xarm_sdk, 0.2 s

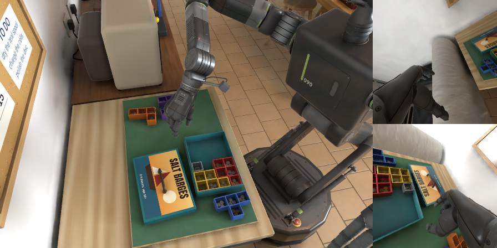R 516 -147 94, 1 -2 -100, 92 39 0, 30, tips 14 15 124, 15 78 125, 6 43 74, -10 40 66, -21 39 60. L 436 358 282, 0 0 -100, -100 0 0, 96, tips 15 12 123, 21 -106 124, 4 -106 125, -13 -107 122, -28 -104 102. Base. Camera 779 348 765, -32 -57 -76, -87 50 0
right.set_servo_cartesian([515.8, -146.7, 94.4, 179.9, 1.0, 113.0])
right.set_gripper_position(268)
right.move_thumb(14.4, 15.5, 124.2)
right.move_index(14.9, 78.0, 125.3)
right.move_middle(6.4, 43.4, 73.9)
right.move_ring(-9.8, 40.0, 65.8)
right.move_little(-21.0, 39.3, 59.6)
left.set_servo_cartesian([436.5, 357.5, 282.2, 180.0, 0.1, -90.0])
left.set_gripper_position(850)
left.move_thumb(15.1, 12.0, 123.1)
left.move_index(21.1, -105.7, 124.2)
left.move_middle(4.0, -106.2, 125.3)
left.move_ring(-12.5, -106.9, 121.5)
left.move_little(-28.1, -104.4, 102.2)
base.move(0.0, 0.0, 0.0)

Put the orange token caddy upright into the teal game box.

right.set_servo_cartesian([533.1, -193.3, 94.6, 180.1, 0.9, 99.6])
right.move_thumb(14.5, 15.4, 124.2)
right.move_middle(6.4, 43.7, 73.8)
right.move_ring(-9.8, 40.0, 65.7)
right.move_little(-20.8, 39.3, 59.6)
left.set_servo_cartesian([436.8, 357.1, 282.3, 180.0, 0.1, -90.0])
base.move(-0.1, -0.2, 0.0)
